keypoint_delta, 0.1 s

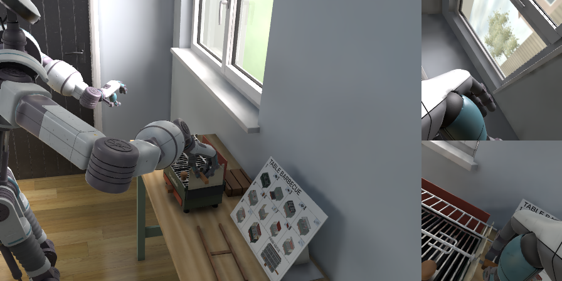R 26 841 1474, 3 99 14, 91 -9 40, 10, tips 21 42 152, 29 72 155, 5 72 154. L -426 831 2218, 25 69 68, -24 73 -64, 52, tips 21 -22 153, 30 -94 155, 6 -94 155. Base. Camera 1053, 3 43 90, 100 -7 0

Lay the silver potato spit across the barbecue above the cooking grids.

R500502499509499506491501498t503526490i500482493m500493497 L500500500501497503499503497t500500500i500500500m500500500 B500500500
